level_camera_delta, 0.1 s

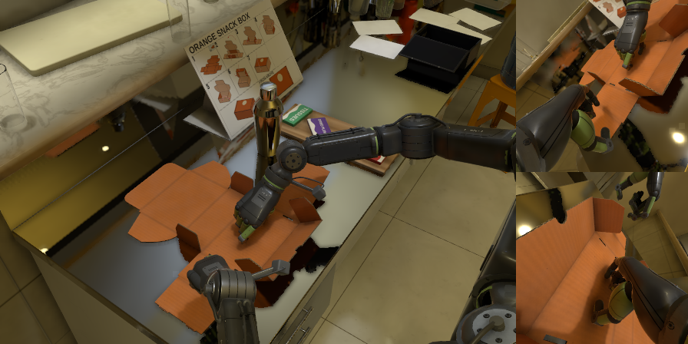R -22 911 780, -21 97 14, -60 -2 -80, 29, tips 14 16 107, 16 77 108, 6 44 74, -10 40 66, -22 39 60. L -88 846 566, -4 99 11, 44 11 -89, 29, tips 16 -16 107, 16 -78 108, 6 -43 74, -10 -40 66, -21 -39 60. Base. Camera 911, -1 67 74, 100 1 0

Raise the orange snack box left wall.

R503522500499499499506t500495504i500502502m500501501r500500500l500500500 L499501501500500500501t500500501i500501500m500500500r500500500l501500499 B500500500
